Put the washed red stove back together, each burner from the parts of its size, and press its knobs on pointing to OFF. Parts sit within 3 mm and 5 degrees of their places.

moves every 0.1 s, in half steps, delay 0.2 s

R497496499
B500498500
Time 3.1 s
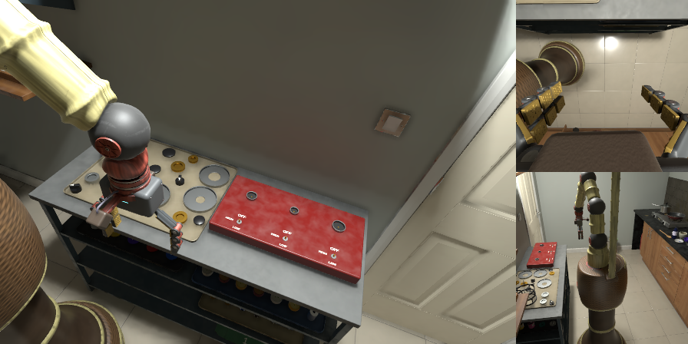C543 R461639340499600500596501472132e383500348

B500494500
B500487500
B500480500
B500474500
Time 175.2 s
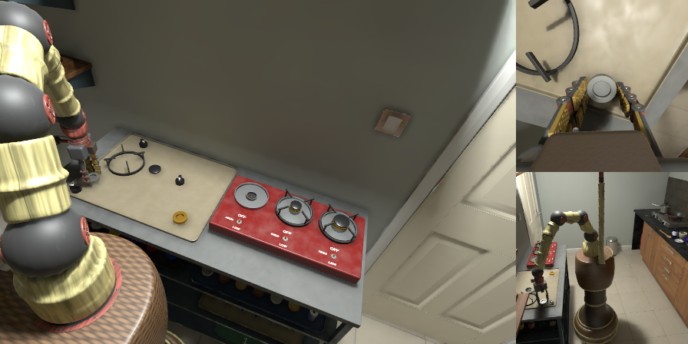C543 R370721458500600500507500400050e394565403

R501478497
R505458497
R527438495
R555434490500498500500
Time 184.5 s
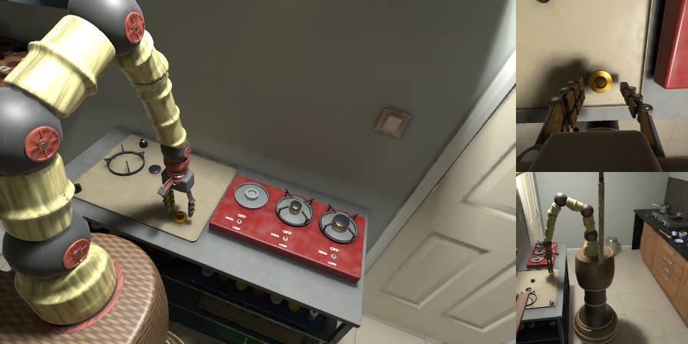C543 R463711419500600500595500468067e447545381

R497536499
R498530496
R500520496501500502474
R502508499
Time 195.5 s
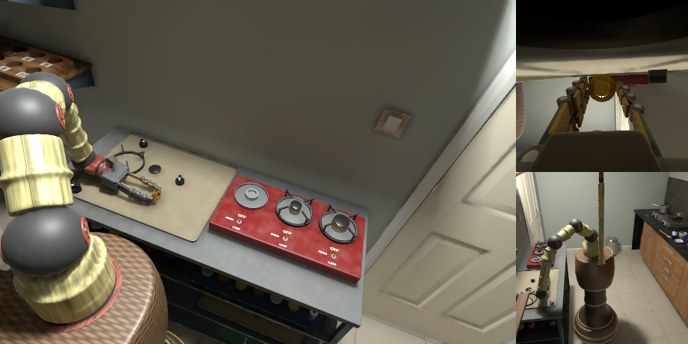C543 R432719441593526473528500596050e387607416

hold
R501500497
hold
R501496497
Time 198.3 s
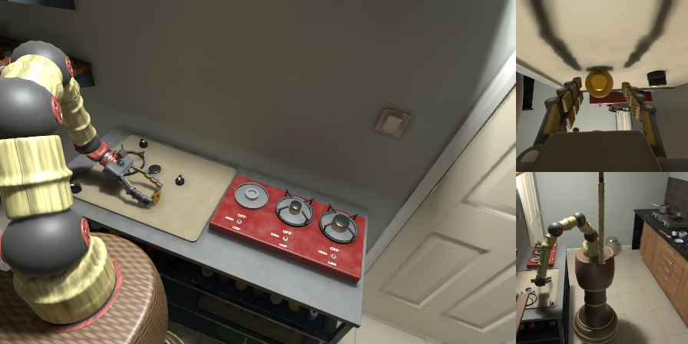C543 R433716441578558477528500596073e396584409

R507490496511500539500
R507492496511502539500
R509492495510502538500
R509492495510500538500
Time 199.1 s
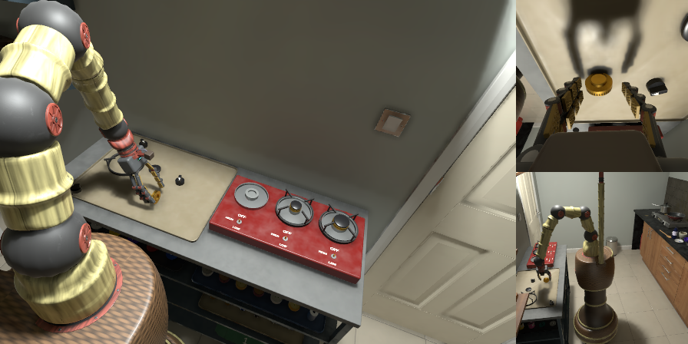C543 R435715440537592489528500596073e416559396

R510496497511500535500
R509496495509500531500
R507496496509500527500
R507496496508500525500
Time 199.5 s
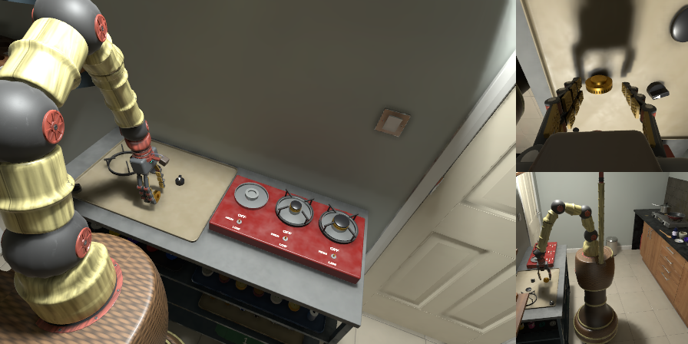C543 R436714440512599496528500596073e427553392

R507496496507500523500
R507498496506498526500
R506498495507498528500
R508500494508500529500
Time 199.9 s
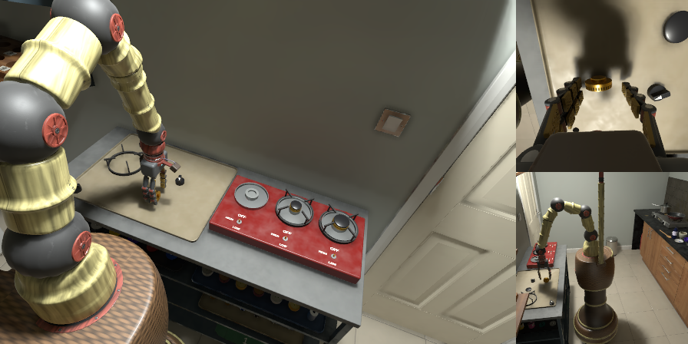C543 R438714440494600502529500596073e435551391

R509498495510500533500
R506500495512500537500
R507500496513500538500
R507502496512500537500
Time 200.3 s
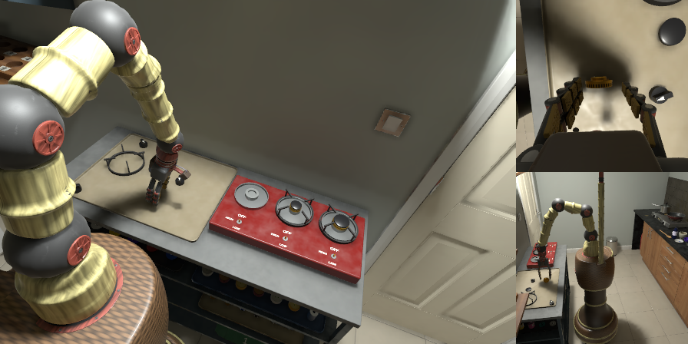C543 R439715439474596507528501596073e444555387

R507504496512498537500
R506508495512498537500
R506510495513500538500
R506510495512500537500
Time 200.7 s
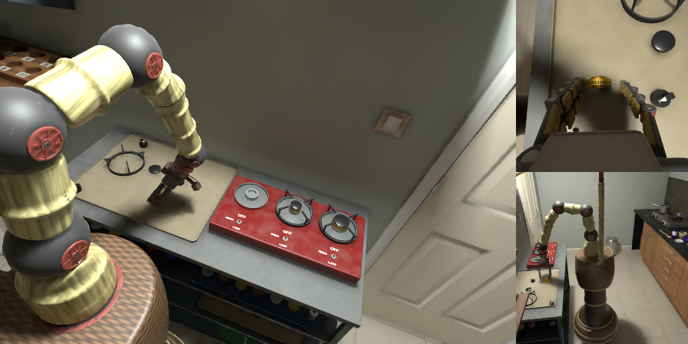C543 R440715439450585514528500596073e454563385

R506508495509500531500
R504504496507500523500
R501500497505502513500
hold
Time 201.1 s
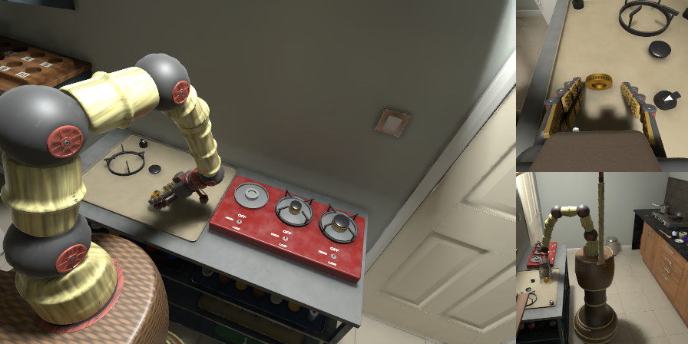C543 R442718439430569520528500596073e466575387

hold
hold
hold
R499498498
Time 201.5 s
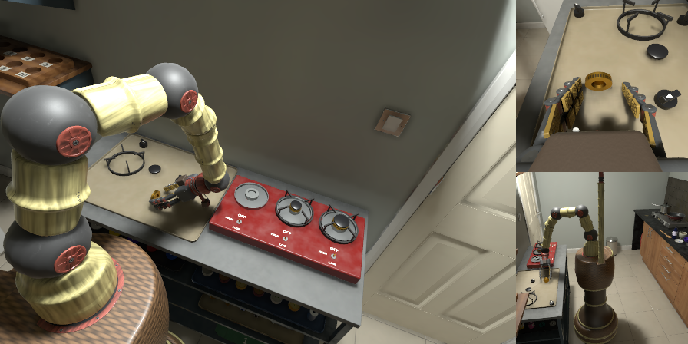C543 R442718438426564522529500596073e468578387

hold
R496500497
hold
hold
hold
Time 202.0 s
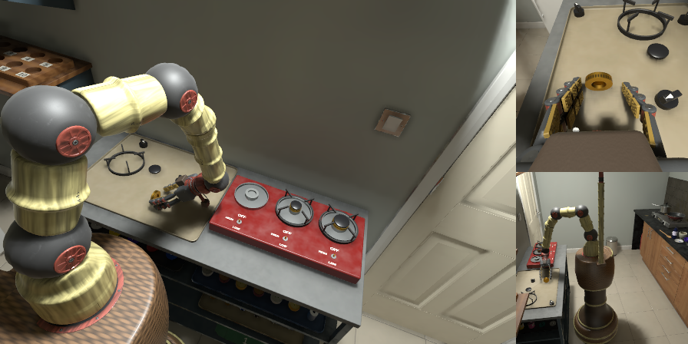C543 R441718438426564522529500596073e468578388

R496498496500498500500
R491498496
R490498494
R491498496
hold
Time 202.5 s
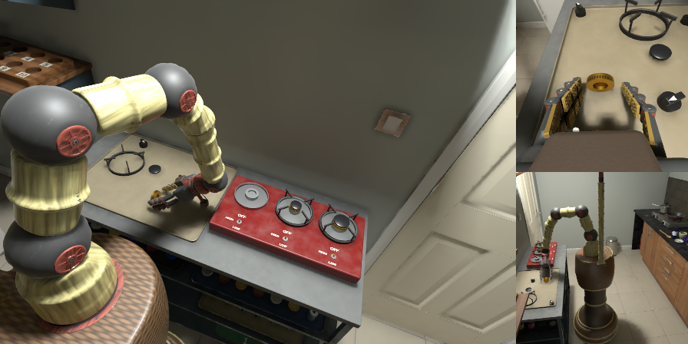C543 R440719438426564521528500596073e468578388

hold
hold
R501498497500500500468
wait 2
R499496498
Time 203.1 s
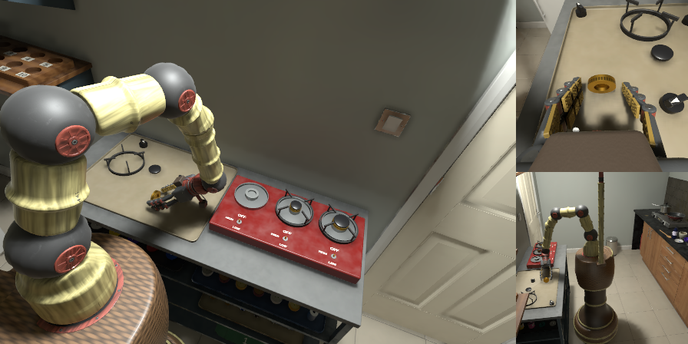C543 R440719438426564521528500596073e467578388

hold
hold
hold
hold
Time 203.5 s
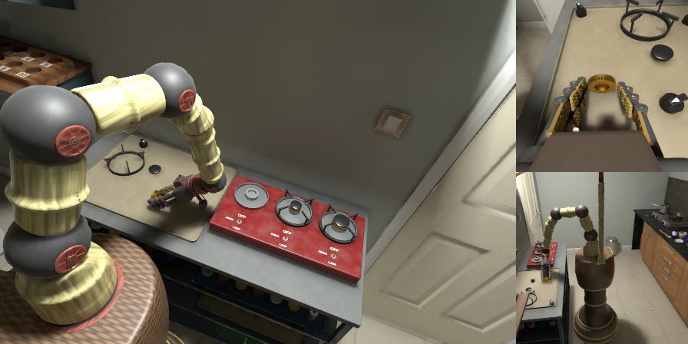C543 R440719438426564521528500596053e467578388

hold
hold
hold
hold
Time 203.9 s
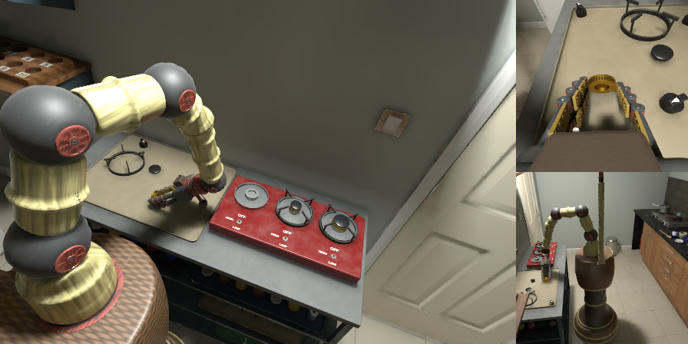C543 R440719438426564521528500596050e467578388

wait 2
R499486498500500496500
R497474499498500492500
R497472499495500480500
R495480498492500471500
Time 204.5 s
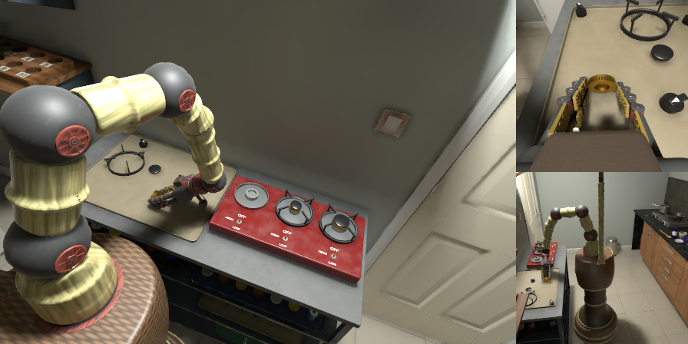C543 R440718437427565521528500596050e467577387

R494488501489500465500
R494490501489500465500
R495490503488500463500
R496490502490500462500
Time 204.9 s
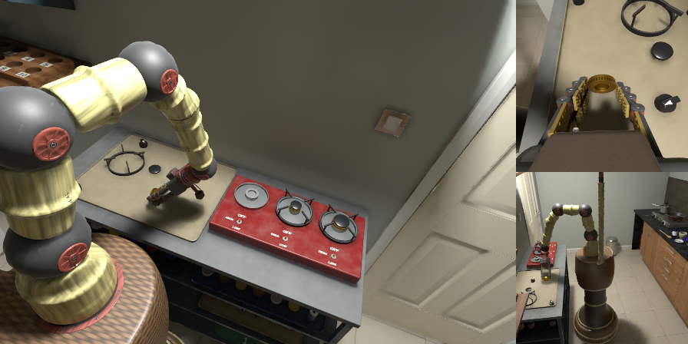C543 R439715437440578517528500596050e458567384

R494490501488500463500
R493490499489500465500
R493492499489500465500
R494492501490500467500
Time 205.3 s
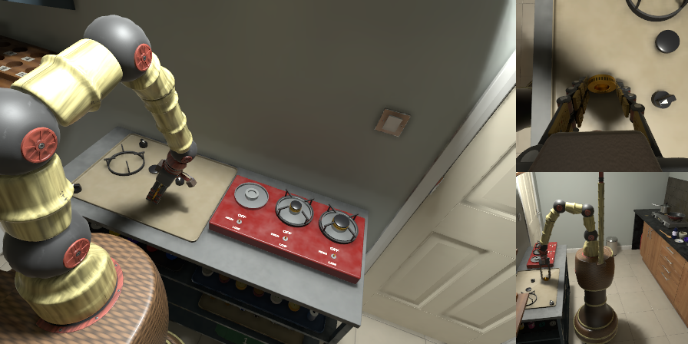C543 R438714438463592511528500596050e447557384

R494494501492500471500
R496494500494500474500
R496496497493500477500
R496494497494500479500
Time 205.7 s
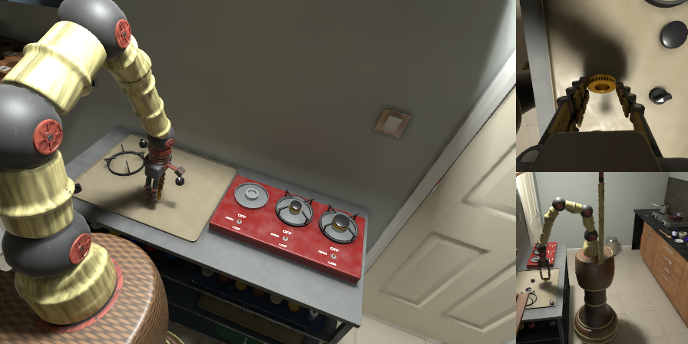C543 R436713439486599504528500596050e438551388

R495496498493500477500
R495496498492500475500
R494498501490500471500
R493500499490500467500
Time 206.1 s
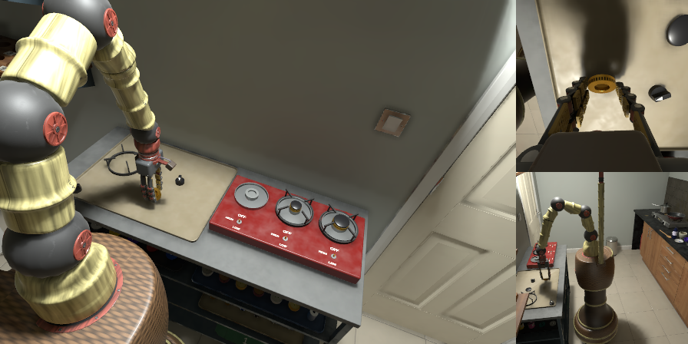C543 R435713438502600499528500596050e431550392

R493504499491500464500
R493504499490502462500
R495506498490502462500
R496506500490500462500
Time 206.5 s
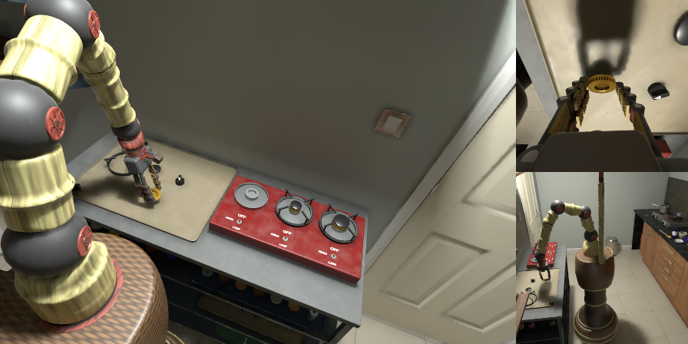C543 R434714439525597493527500596050e421554394

R495508498488500463500
R495510498489500465500
R496510497493500472500
R498510496496500479500
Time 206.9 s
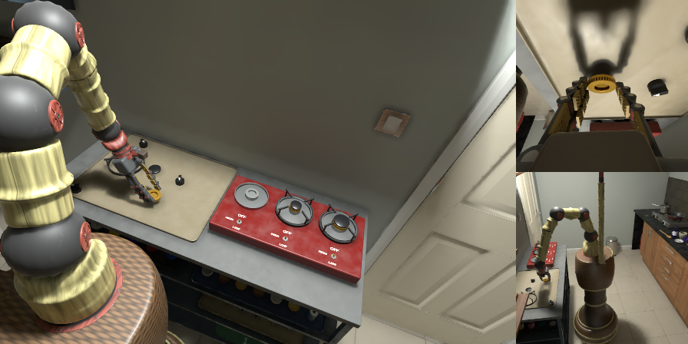C543 R433715440549586485528501596050e410563401

R500508496
R500508496
R502504499
R502502499
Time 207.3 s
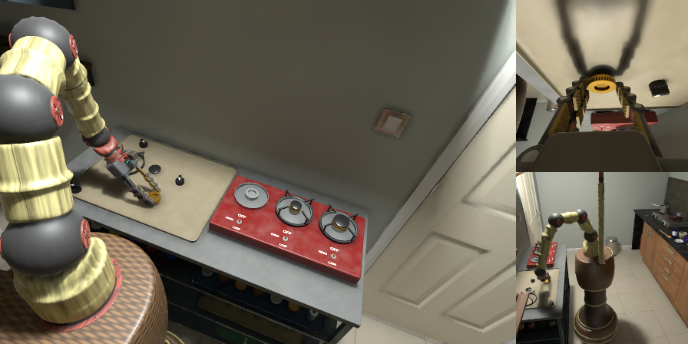C543 R432718440562576482528500596050e403572405

R501500497
hold
hold
hold
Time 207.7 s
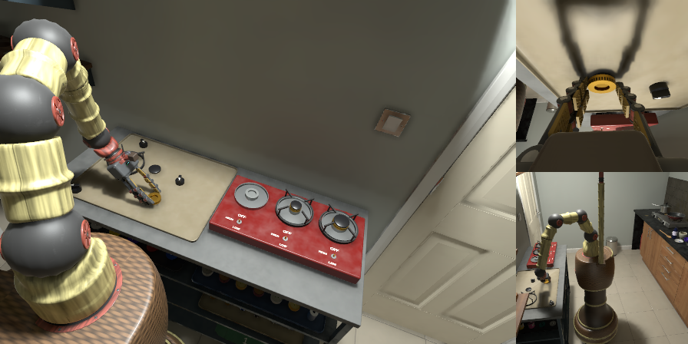C543 R432719440562577482528500596050e403573406

hold
hold
R504494498
hold
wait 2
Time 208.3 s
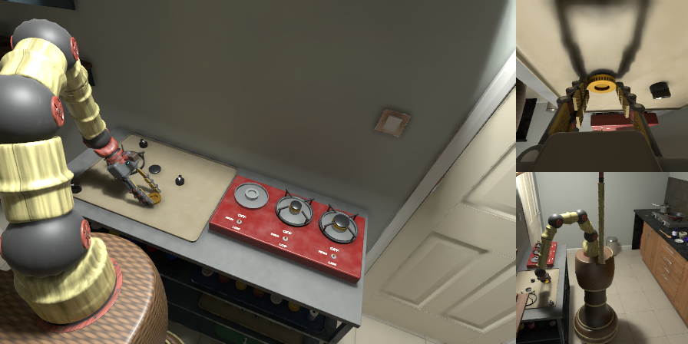C543 R432719440562577482528500596050e403573406

hold
R501500497500500500517
hold
hold
hold
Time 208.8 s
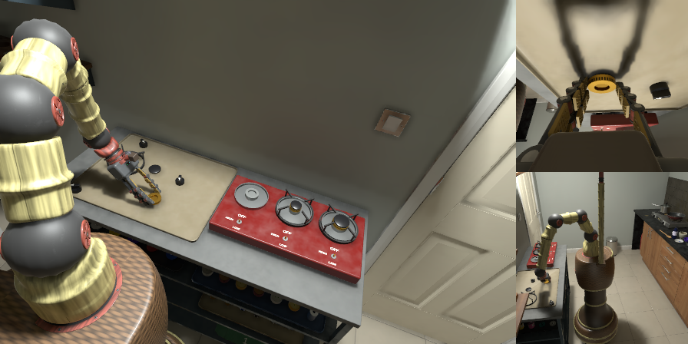C543 R432720440561577482528500596050e403573406

hold
hold
hold
hold
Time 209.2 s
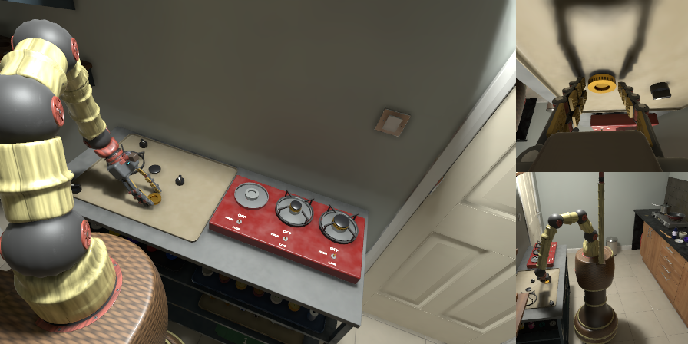C543 R432720440562577482528500596063e403573406

hold
R502492499501500506500
R504490498505500513500
R505488497507500523500
R506488495509500531500
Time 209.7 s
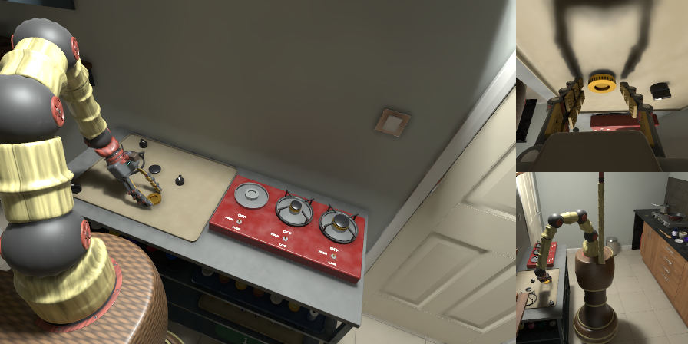C543 R432720440561577482528500596067e404572406

R505490497511500535500
R505492497511500535500
R505496497509500536500
R506498499509500536500
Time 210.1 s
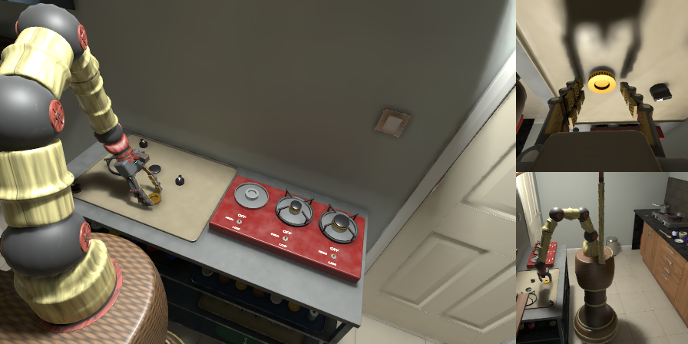C543 R433718439542590488528500596067e412563401

R508500498511500535500
R507500496511500535500
R507500496509500531500
R505500497508500525500
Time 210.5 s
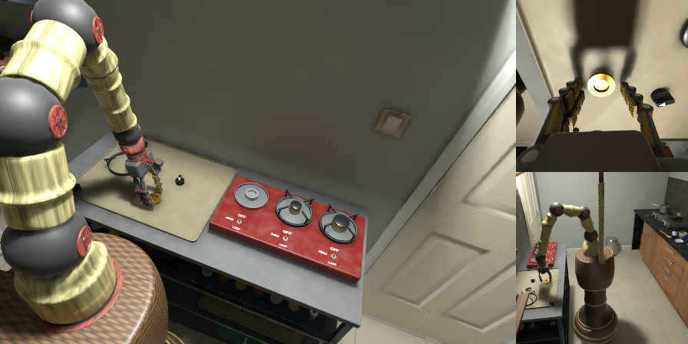C543 R434719439518598495528500596067e422557397

R505500497506500517500
R503498496504500512500
hold
hold
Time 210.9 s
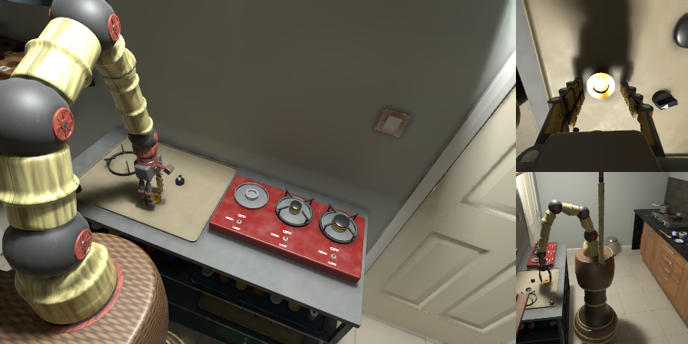C543 R435719439502600500528500596067e430554397

hold
R498502496
R496506496501500502474
R496506497
R499502498
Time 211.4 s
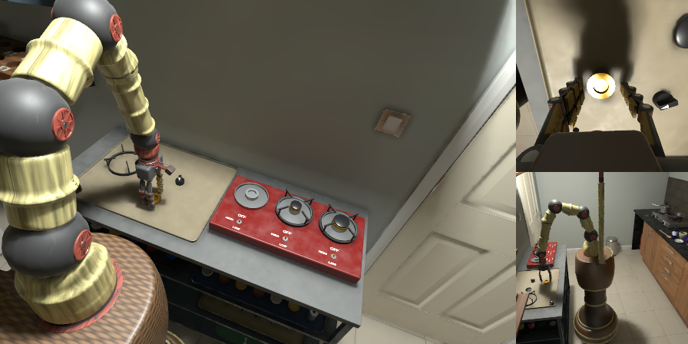C543 R435719439500600500528500596067e431554397

hold
hold
hold
hold
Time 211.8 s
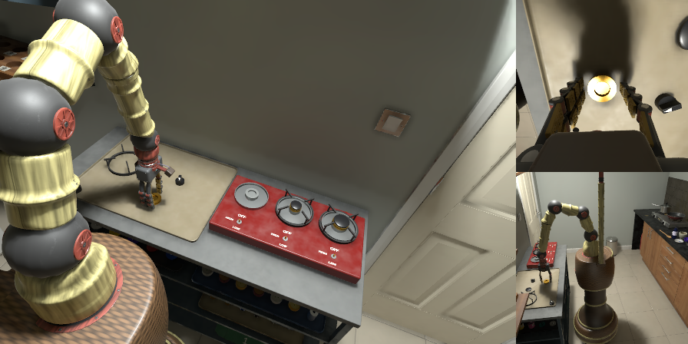C543 R434721439500600500528500596062e431555398

hold
hold
R505478497
R513462498
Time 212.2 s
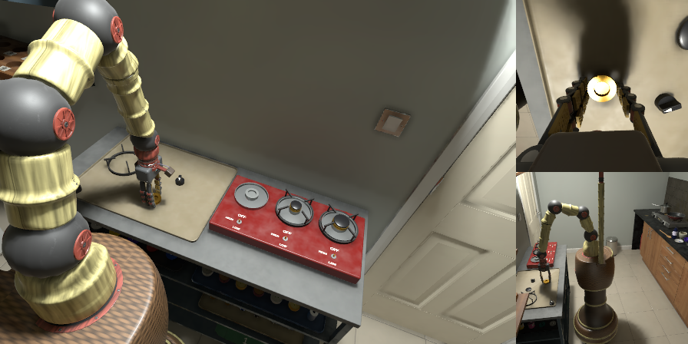C543 R434721439500600500528500596050e431555397

R544450503500506500500
R576452500500516500500
R604456501500536500500
R613460501499552498500
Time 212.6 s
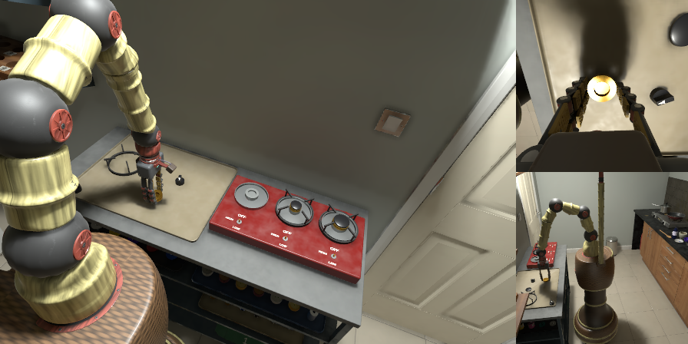C543 R437715439500600500529500596050e433551394

R615464502499566498500
R614466503499572498500
R615468502499574498500
R615466502499572498500
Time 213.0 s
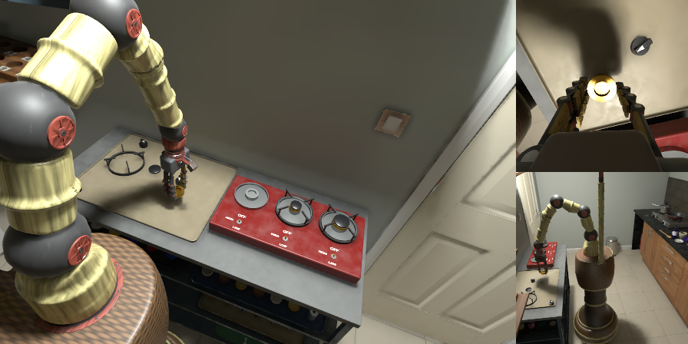C543 R459708440499600500559500581050e445547389

R617468501500574500500
R618468503502574499500
R615470502499574498500
R615470502499572498500
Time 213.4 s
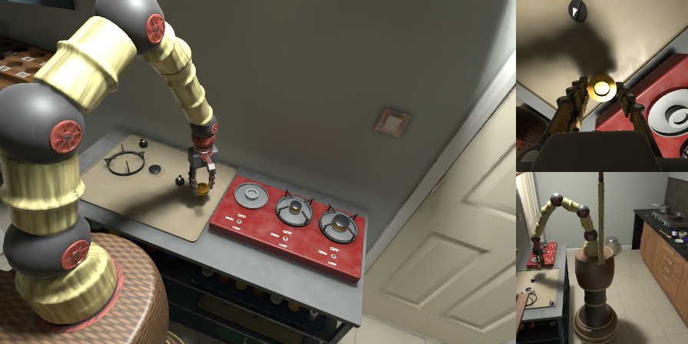C543 R482702441499600500591501542050e456546386

R615470502499570498500
R614472503501564497500
R606478502501546497500
R593486502501528497500
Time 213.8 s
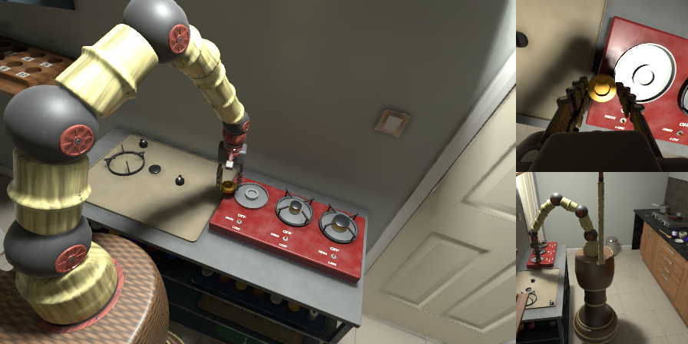C543 R506696442499600500600501492050e467548384

R563500500499512498500
R531512500499504498500
R507512501
hold
